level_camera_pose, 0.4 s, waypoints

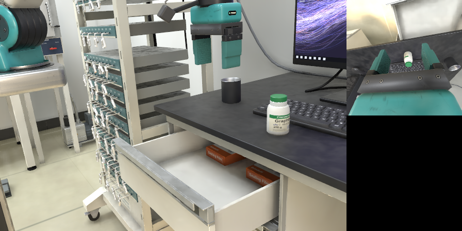R 79 91 621, 0 100 0, -53 0 85, 76. Camera 1093, -2 31 95, 100 8 0
R520523405500600500447500585076

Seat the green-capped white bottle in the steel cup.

R555533423500600500447500585072
